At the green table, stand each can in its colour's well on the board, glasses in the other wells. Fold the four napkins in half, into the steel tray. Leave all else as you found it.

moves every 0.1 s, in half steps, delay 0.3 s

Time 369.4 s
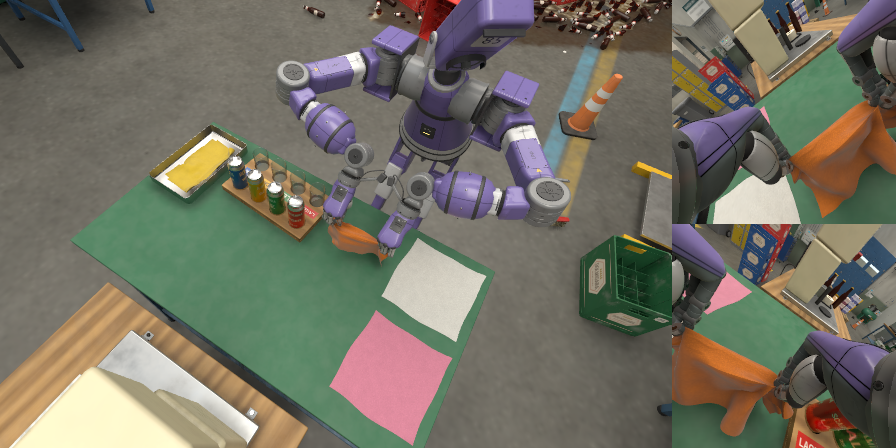C558 R515728393499600499446499416000t514535623i521545624m504545625r487547622e479664470 L549728373500600499554501584000t515463623i517451625m505459623r487453622e635665375

R479528468494500503500 L479530468494500506500
R482532470493500504500 L482532470493500504500
R483540475493500504500 L486538475493500504500
R484540476493500504500 L484538476492500506500
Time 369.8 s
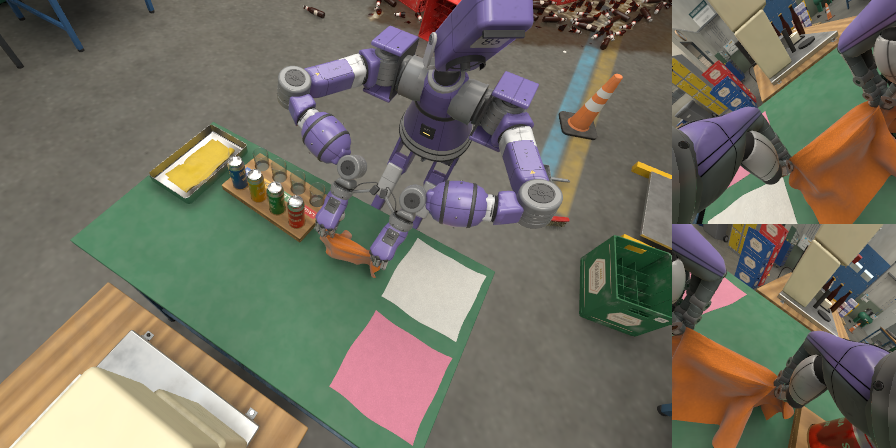C558 R510732385497600495446495416000t514535623i521545624m504545625r487547622e480666467 L543732365498600496554505584000t515463623i517451625m505459623r487453622e631667375

R484540476493502504500 L486542475493500504500
R484540476493502504500 L486540477493500504500
R487534479493500504500 L489534480493500504500e487518501
R491528483494500503500 L490528484
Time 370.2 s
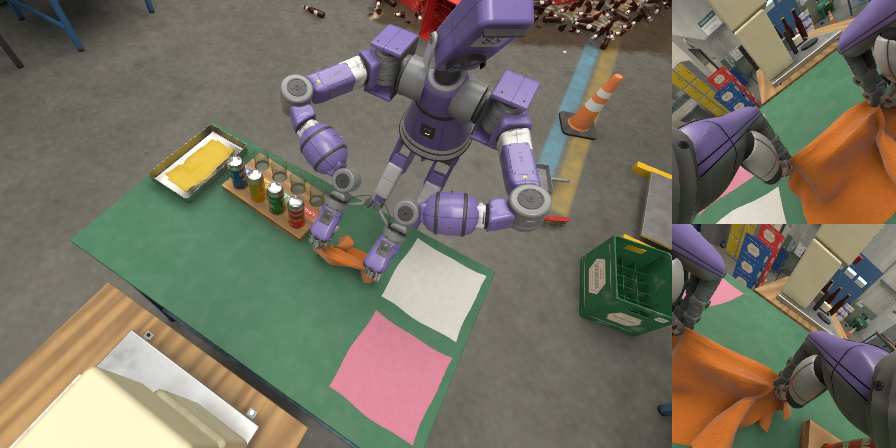C558 R506739379494599491446489416000t514535623i521545624m504545625r487547622e481671464 L539739358494599490554511583000t515463623i517451625m505459623r487453622e628673375

R493520490497500503500 L491518489497500503500
R494512492497500503500 L494512492497500503500
L499508496
hold
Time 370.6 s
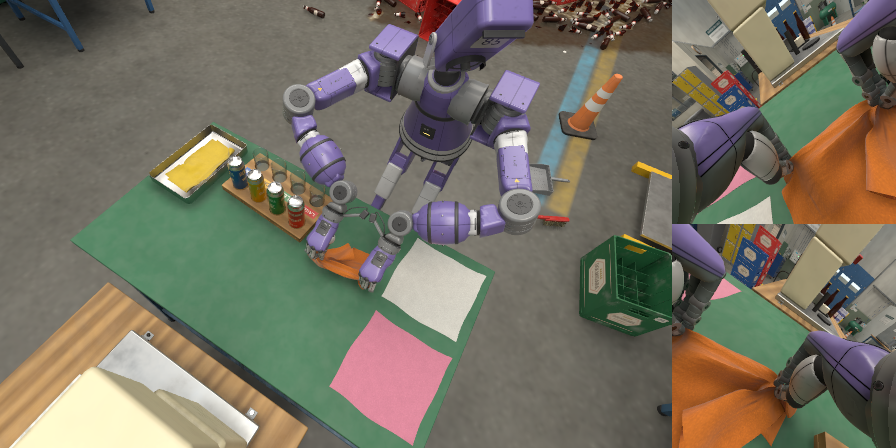C558 R503747374492599487446484417000t514535624i521545624m504545624r487547622e483677462 L536747354492599486554516583000t515463623i517451625m505459623r487453622e625677376

R500500500
hold
hold
Rt502512496i499498499m500502499r500505500 Lt502490497i503507497m499494501r500495500
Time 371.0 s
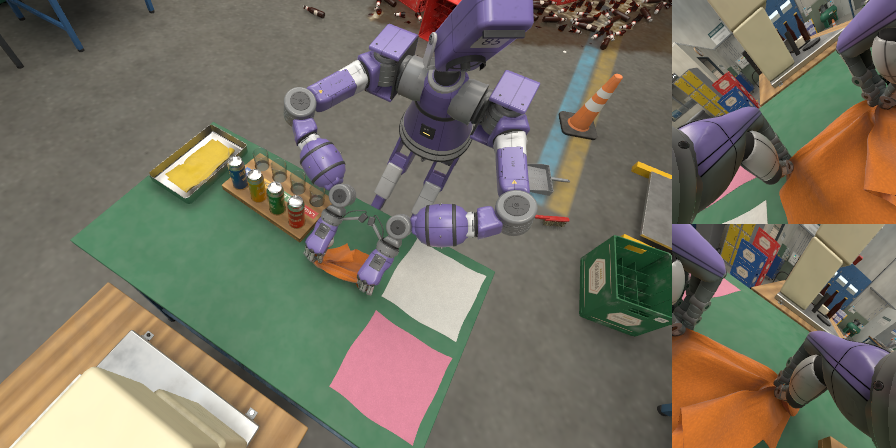C558 R502749373490598486446483417000t514535624i521545624m504545624r487547622e484678462 L536749353491598485554518582000t515463623i517451625m505459622r487453622e625679376

Rt501500499i500512502m500513501r500511500 Lt501502500i503495500m499485502r499485501
Rt501492501i500520503m500520501r500522502 Lt500510501i502482501m499477503r500483501
Rt502490501i500521501r500516501 Lt499512502i501482500m500483501r501489499
Rm500512500r500510499 Lm500487501r501492499
Ri500506499 Lt500504501i501495500
Rt500499500m500502500 Lr500496500
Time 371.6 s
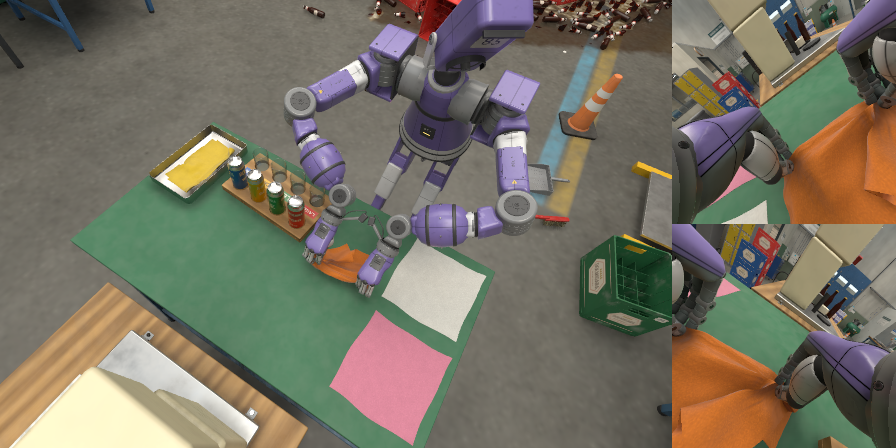C558 R502749373490598486446483417005t515535623i521554626m504556625r487558622e484678462 L536749353491598485554518583004t516465623i520446625m504446624r487441623e625679376

Rr500501500
hold
hold
hold
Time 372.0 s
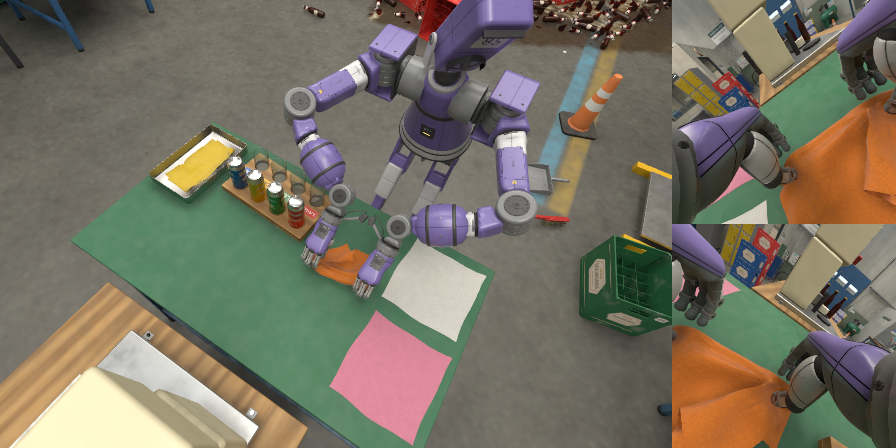C558 R502749373490598486446483417027t515526624i521568625m504567625r487567621e484678462 L536749353491598485554518582027t515474625i521432626m504433625r488432622e625679376

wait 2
R500498500 L500498500
R500488500503498497500 L500488497501500499500
R500476500506498497500 L500476497506498497500
R507464504508500494500 L506464503508498494500
R517460514510500493500 L514460508511498494500
R528474525511498494500 L527472518510500493500
R537492534510498496500e499482501 L535490530508500494500e527482498
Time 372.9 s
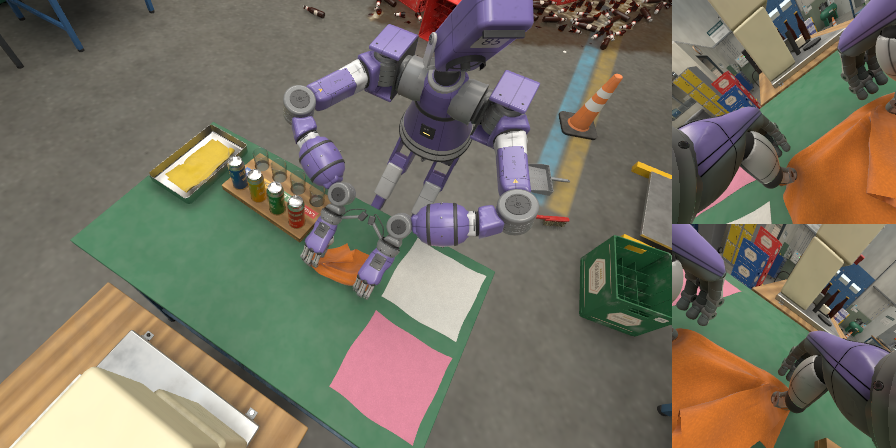C558 R502746373492599487447485417026t515526624i521568625m504567625r487568622e483676462 L536746352492599487553516583027t515474625i521432626m504433625r488432622e625677376

R541500535507500496500 L540498534507500496500e530486498
R543500537507502496500 L538502535507500496500e531492500
R543502539508500494500 L538504535508500494500e531494500
R541502538508500494500 L538500535507500496500
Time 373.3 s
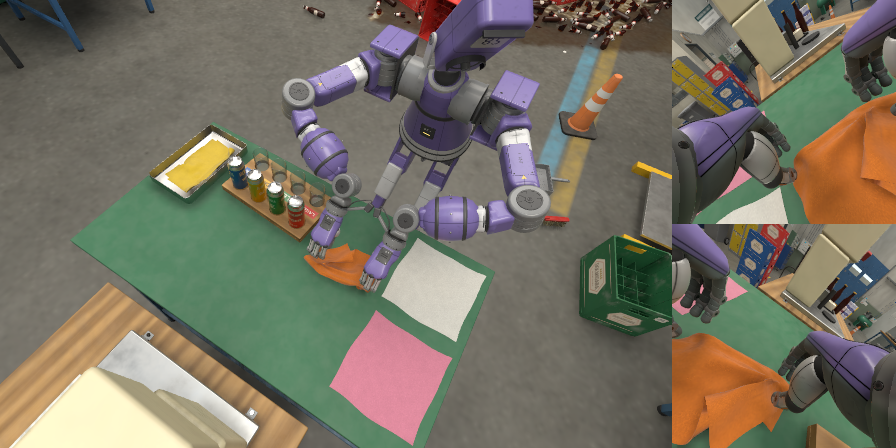C558 R508741378496600495447494415026t515526624i521568625m504567625r487568622e483671462 L541740357496600494553507584027t515474625i521432626m504433625r488432622e629672375

R540510537508500494500 L540504537507500496500
R540516531507500496500 L538506532507500496500
R531526525506500497500 L533514527507500496500
R521530515 L524518521504500496500
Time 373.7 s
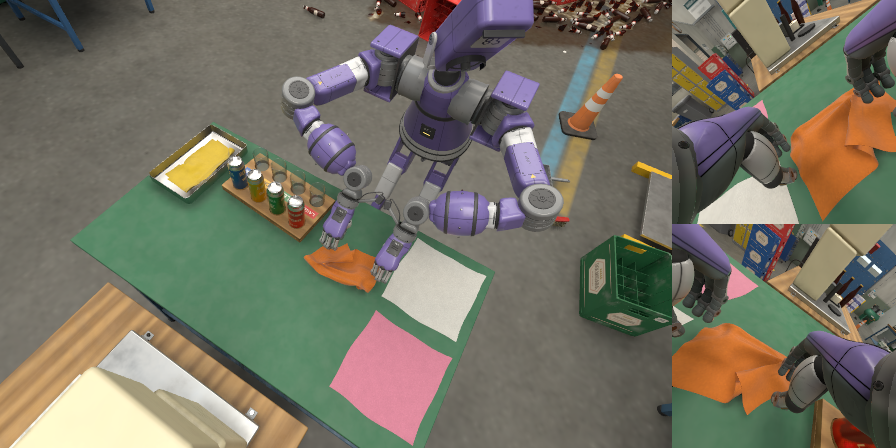C558 R518741387500600500446500416026t515526624i521568625m504567625r487568622e483671462 L550741365499600499554501584027t515474625i521432626m504433625r488432622e636671375

R511526508501500499500 L516518515503500497500
R509520506 L510514510
R504510501 L507508504501500499500
hold
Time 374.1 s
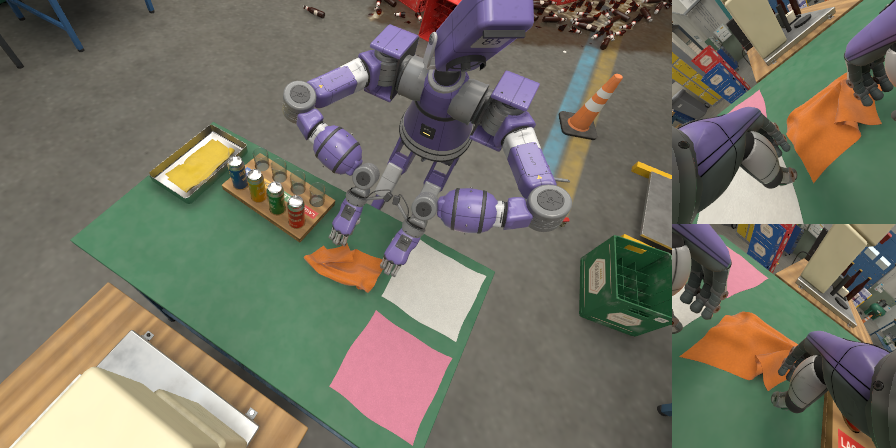C558 R524746392502600504447504416026t515526624i521568625m504567625r487568622e484674461 L557743371502600503553496584027t515474625i521432626m504433625r488432622e641672376

R500500500
hold
R500502500
R500508497
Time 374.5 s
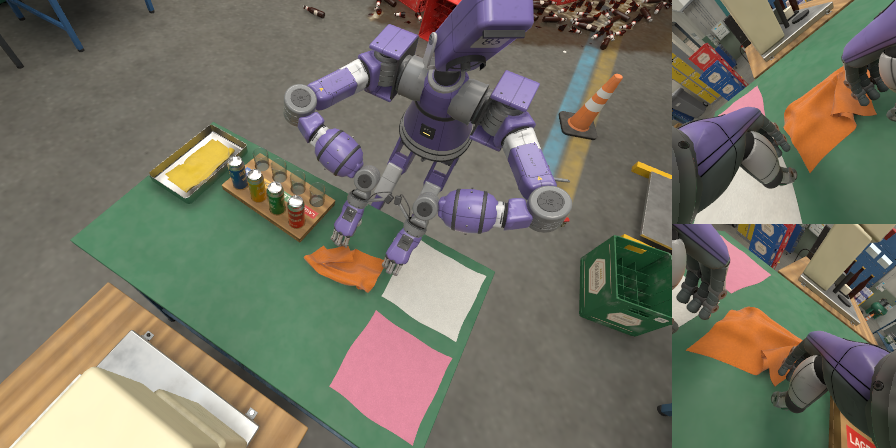C558 R526748393503600504446505416026t515526624i521568625m504567625r487568622e484675461 L559745372503600504553495584027t515474625i521432626m504433625r488432622e642673376

R500516494
R500520494
R501518496
R500512497
hold
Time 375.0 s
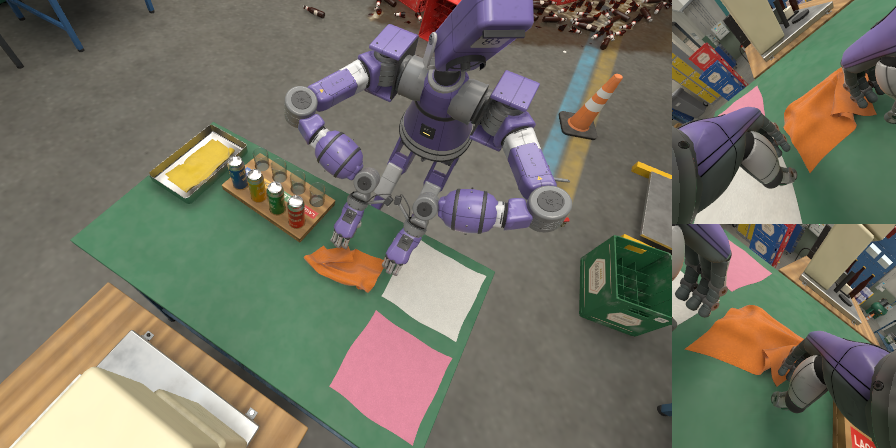C558 R526751392503600504446505416026t515526624i521568625m504567625r487568622e484676460 L559745372503600504553495584027t515474625i521432626m504433625r488432622e642673376

R500500500
hold
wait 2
R500502500
hold
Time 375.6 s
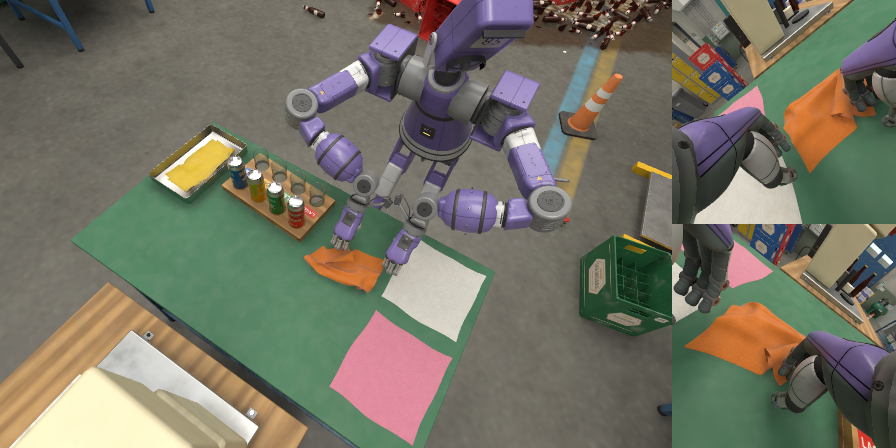C558 R526753392503600504446505416026t515526624i521568625m504567625r487568622e485678460 L559745372503600504553495584027t515474625i521432626m504433625r488432622e642673376

R500504500
R499502504
R493502510
R486502517
R479502524
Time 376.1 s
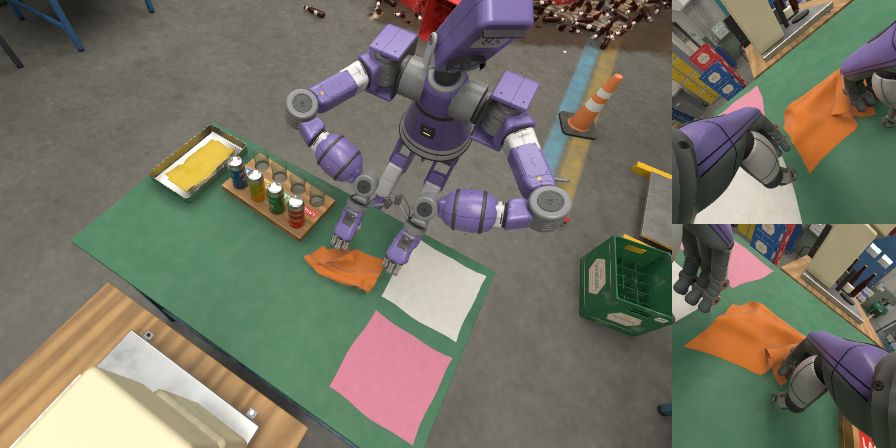C558 R526753392503600504447505416026t515526624i521567625m504567625r487568622e485678460 L559745372503600504553495584027t515474625i521432626m504433625r488432622e642673376

R476502530
R470502533i500499500
R469502531m501501500
R469502531
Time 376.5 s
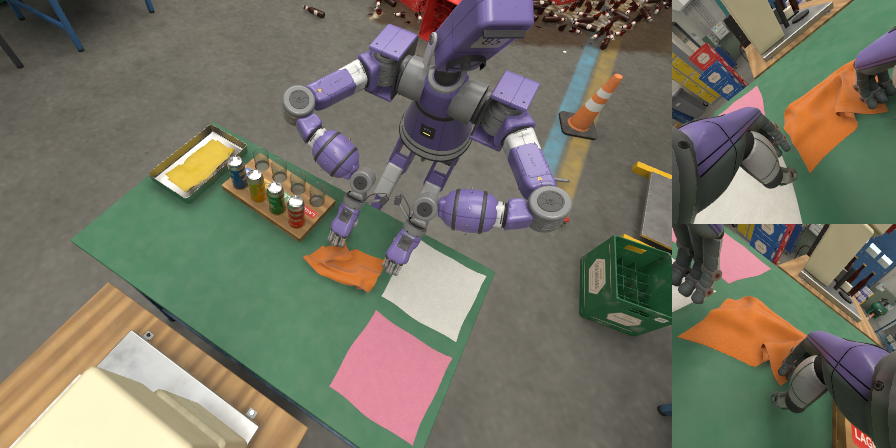C558 R523753396503600504447505416026t515526624i521568625m504567625r487568622e483678463 L559745372503600504553495584027t515474625i521432626m504433625r488432622e642673376

R470502527
R473502521
R480500514i501500501
R486502509
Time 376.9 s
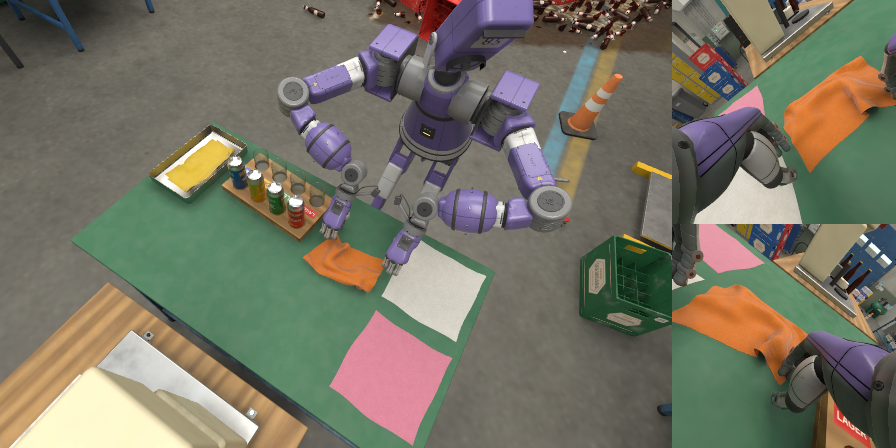C558 R516753403503600504447505416026t515526624i521567625m505568625r487568622e478677471 L559745372503600504553495584027t515474625i521432626m504433625r488432622e642673376

R493502504i500501500m499500500
Ri499502500
hold
hold
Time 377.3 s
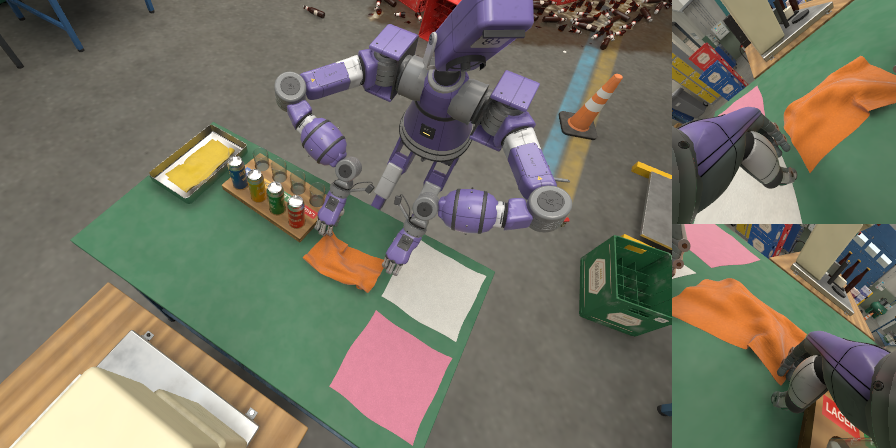C558 R513753405503600504447505415026t515526624i522566626m505568625r487568622e476676476 L559745372503600504553495584027t515474625i521432626m504433625r488432622e642673376

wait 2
R499496496t500499500i500504500m500501500r500502500 L490502501499498501500t500501500i500499500m500498500r500499500
R499488490499504501500 L483504503
R499480482497506503500r500501500 L475506503497496503500r500499500e472502497
R498476476497506503500t500499500i500499500 L469508503496494504500
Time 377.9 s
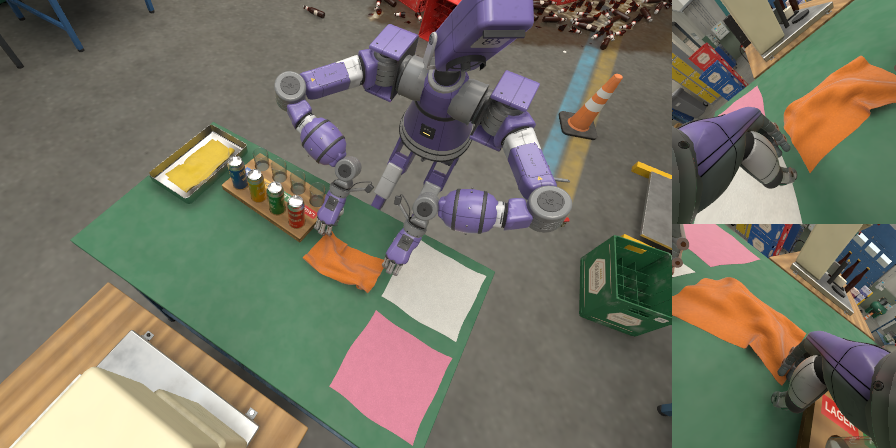C558 R513753405503600504447505416026t515526624i521567625m504568625r487568622e476676477 L559745372503600504553495585027t515474625i521432626m504433625r488432622e642673376

R496484470497506503500 L469512503494496503500
R494496469497508503500 L472516503496496501500
R494510472497508503500 L476522502497498503500
R496522479497506503500 L483528500497498503500
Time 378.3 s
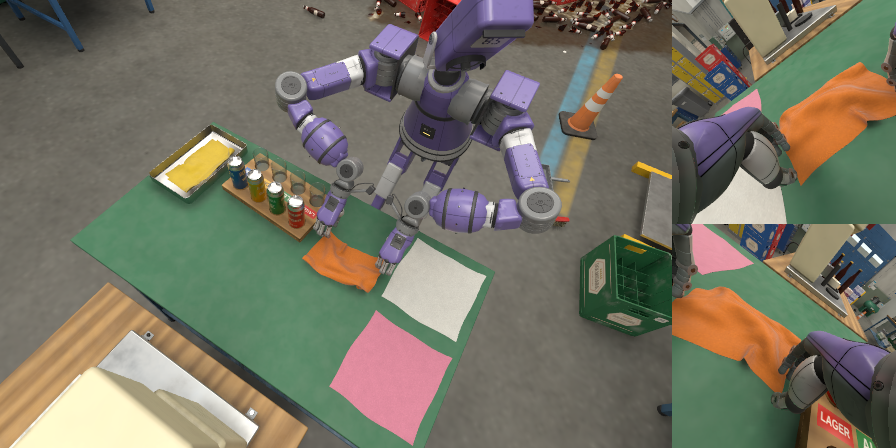C558 R512749401501600502443502418029t515525624i521570625m504569625r487569622e477675474 L553747373501600502550498586029t515475625i521431626m504431625r488431622e636674375

R497522489 L493524501
R499514496 L497516500
R500508500
hold
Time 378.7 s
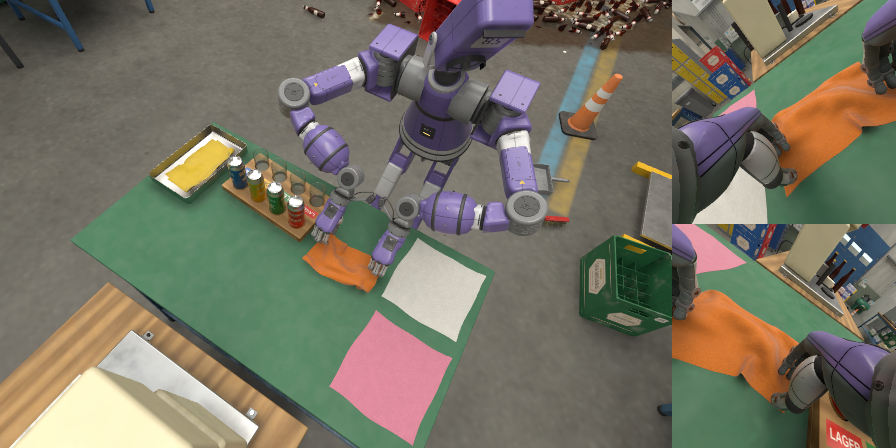C558 R511752396499600501439500421029t515525624i521569625m504569625r487569622e479677470 L548752373499600499549501587029t515475625i521431626m504431625r488431622e631678376

hold
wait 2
R500502500 L501502501
L500506500
R500504500 L500506500
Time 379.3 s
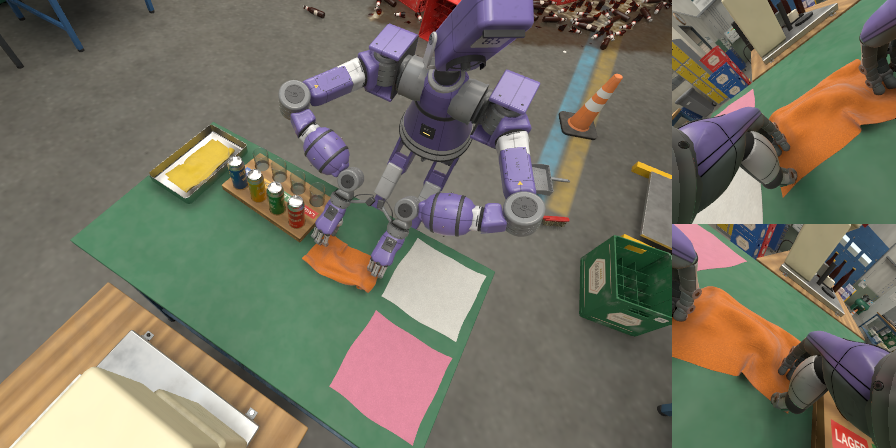C558 R511753396499600500439500421029t515525624i521569625m504569625r487569622e480678469 L548753373499600499549501587029t515475625i521431626m504431625r488431622e630680376

L500506500
hold
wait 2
Rt500504500i500495500m500495500r500495500 Lt500494500i500506500m500505500r500505500
L500504500
